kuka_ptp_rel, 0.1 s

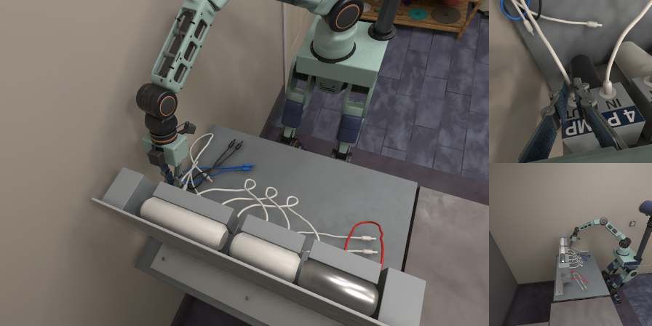R joints 47 50 39 72 -27 46 -10, 680 -262 214, 37 0 -93, 0 100 0, 13. Torso joints 356. Base. Camera 858 149 948, -38 -30 -87, -40 90 -14

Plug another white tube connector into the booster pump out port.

PTP_REL {A1 -0.52, A2 0.60, A3 -0.16, A4 -1.08, A5 -0.07, A6 0.41, A7 -0.06}
GRIP(0.0)
